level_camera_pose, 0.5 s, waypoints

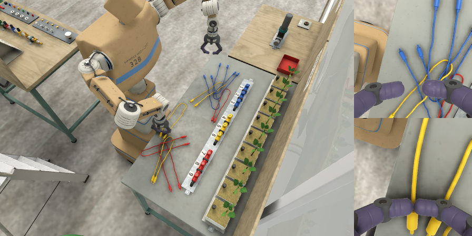R -88 1231 656, 1 100 0, 97 -1 -25, 0, tips 0 -8 129, 0 8 130. L 208 1041 1096, 6 100 -3, 98 -6 -19, 18, tips 0 18 130, 0 -17 130. Base. Camera 2083, 0 85 52, 100 0 0
R478808414501600500597499475000t500500500i500500500 L552760524506600497598494481018t500500500i500500500 B500500500

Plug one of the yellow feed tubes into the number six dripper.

R491788406t500525477i500463461
